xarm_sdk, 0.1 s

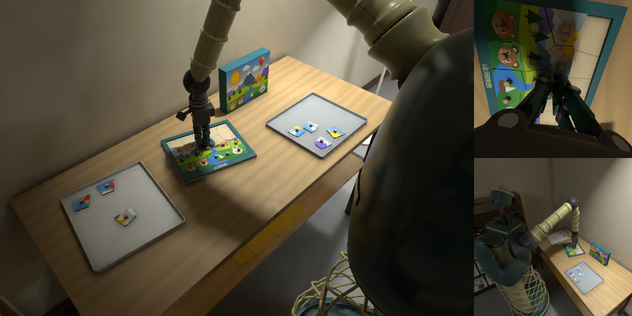R 681 -416 51, -1 0 -100, 56 -83 0, 11. Base. Camera 307 462 859, 19 -69 -69, -96 -27 0
arm.set_servo_cartesian([681.3, -416.1, 51.4, -179.8, 0.2, 33.9])
arm.set_gripper_position(82)
base.move(0.0, 0.0, 0.0)

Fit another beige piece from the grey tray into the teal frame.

arm.set_servo_cartesian([681.6, -416.6, 43.9, -179.9, 0.1, 34.1])
arm.set_gripper_position(0)
